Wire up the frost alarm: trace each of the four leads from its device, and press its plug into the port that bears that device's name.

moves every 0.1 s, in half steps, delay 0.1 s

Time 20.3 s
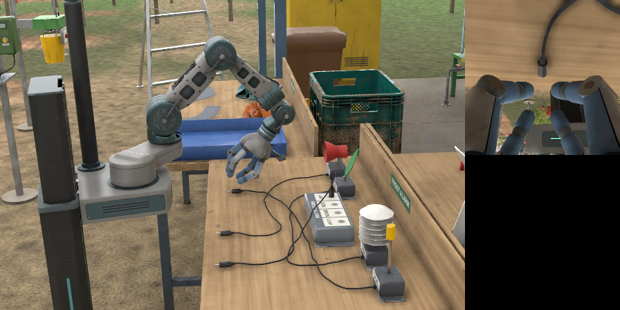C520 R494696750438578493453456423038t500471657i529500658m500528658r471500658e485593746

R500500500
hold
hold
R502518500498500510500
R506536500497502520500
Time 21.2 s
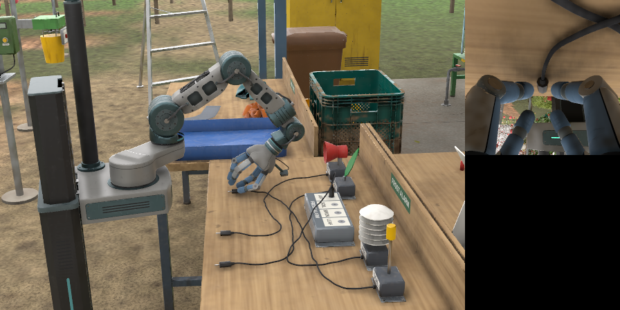C520 R495705750427568492460448425038t500471657i529500658m500528658r471500658e496605745

R500510500500500500500t500511501i489500500r511500500
R500506500i492500500m500494500r507500500
R502506500i494500500m500494500r505500500
R500506500t500503499i497500499m500498500
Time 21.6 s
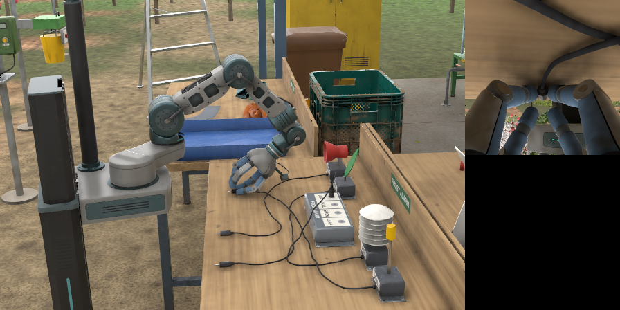C520 R495707750426567492460447425024t500479659i522500658m500523658r479500658e498608745

R500508500t500505497i493500496m500495497r506500497
Rt500508495i489500494m500492495r510500495
Rt500509495i487500494m500490494r511500494
R500506500m500492496r508500496
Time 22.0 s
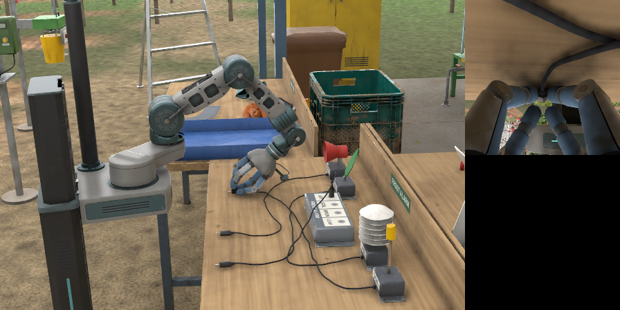C520 R495707750426567492460447425018t500480658i521500657m500518656r484500656e499608745

Rr504500498
hold
R500502500t500511496i484500493m500495498r505500498
R502484498t500517491i475500486m500486491r514500491
R506462494500500498500t500521488i468500481m500480487r520500487
R519432477501500482500t500520489i470500482m500482489r517500489
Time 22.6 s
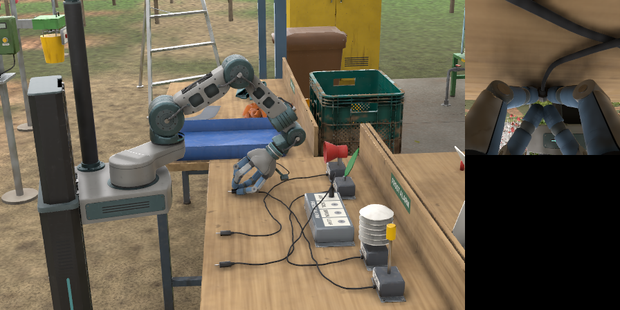C520 R495707750426567492460448425012t500481657i521500657m500512653r491500653e498607745

R534416460503502466500t500518490i471500483m500484490r515500490
R544422446502502456500
R551440440502502452500
R557454439502502450500m500485491r514500491
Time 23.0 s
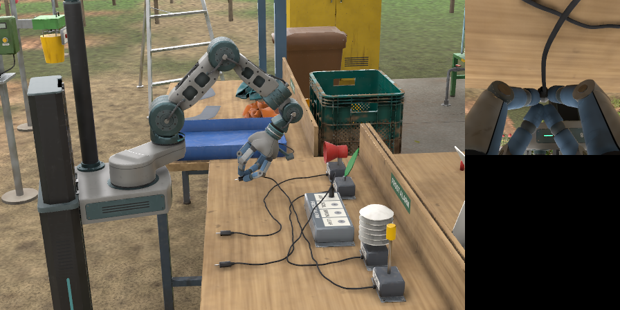C520 R502692742442581495449459425008t500484656i521500658m500510652r492500652e486591741

R559464437502502450500i471500483
R559472433502500450500
R563480433502500448500t500515492
R565486433502502448500
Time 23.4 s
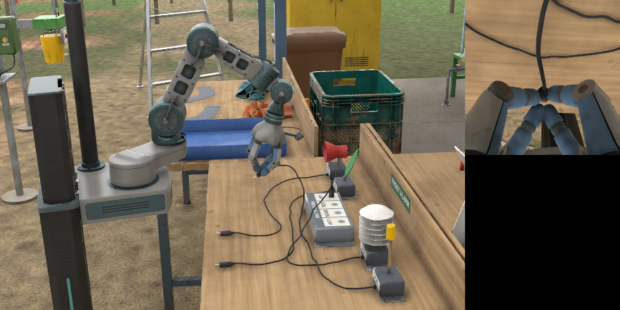C520 R513684731471596497438479425007t500484656i521500658m500511652r492500652e472580735

R565490433502502448500
R567494433502502448500
R571498433504502448500
R573506435504502448500
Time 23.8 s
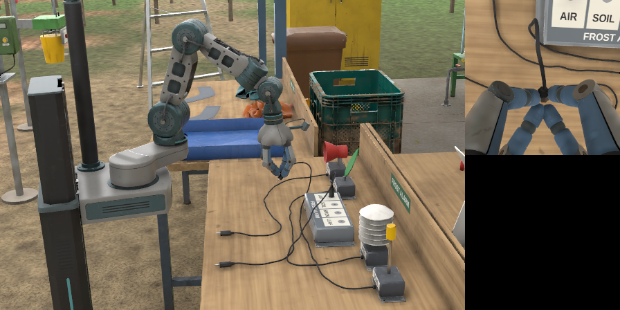C520 R530682715513599499434508426007t500484656i521500658m500511652r492500652e464577730

R575512435504504448500e515510465
R579518438504502448500m500486491r513500491
R580522442504502450500
R578530449502502458500
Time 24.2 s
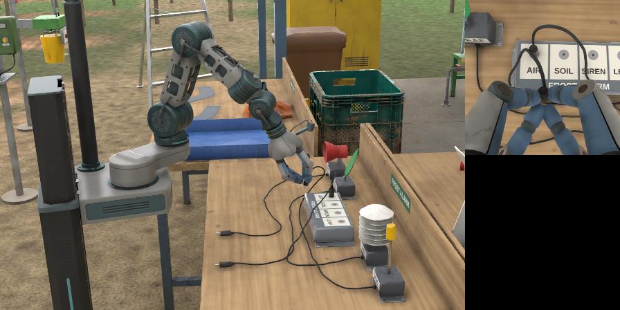C520 R547683701548588500440533427007t500484656i522500658m500511652r492500652e467578722

R570534461503502470500
R553530480501500484500
R536524492
R518514501
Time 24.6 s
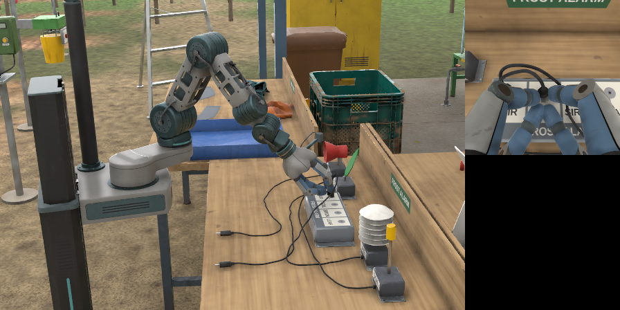C520 R562689692566575501448546428007t500484655i522500658m500511652r492500652e478585711

R508506502
R502502502500500498500
hold
hold
